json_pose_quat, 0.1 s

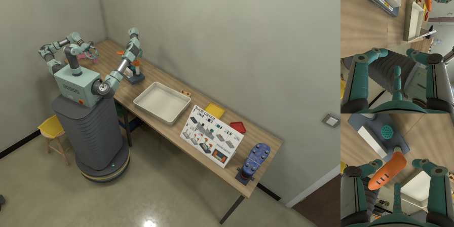R 628 -88 268, 1 -1 -100, 1 -100 1, 73, tips 0 -45 147, 39 22 147, -39 22 146. L 443 234 268, -3 -82 -57, 46 -52 72, 48, tips 0 32 147, 28 -16 146, -27 -16 146. Base. Camera -787 -1074 1429, 61 26 -75, 44 -90 5
{"right": {"position": [0.628, -0.088, 0.268], "rotation": [0.005, 1.000, 0.005, 0.005], "gripper": 0.073, "thumb": [0.000, -0.045, 0.147], "index": [0.039, 0.022, 0.147], "middle": [-0.039, 0.022, 0.146]}, "left": {"position": [0.443, 0.234, 0.268], "rotation": [0.448, 0.862, 0.204, -0.123], "gripper": 0.048, "thumb": [0.000, 0.032, 0.147], "index": [0.028, -0.016, 0.146], "middle": [-0.027, -0.016, 0.146]}, "base": [0.000, 0.000, 0.000]}

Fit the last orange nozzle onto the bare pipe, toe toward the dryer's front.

{"right": {"position": [0.610, -0.091, 0.302], "rotation": [-0.013, 1.000, -0.021, 0.005], "gripper": 0.074, "thumb": [0.000, -0.044, 0.147], "index": [0.039, 0.023, 0.146]}, "left": {"middle": [-0.028, -0.016, 0.146]}}
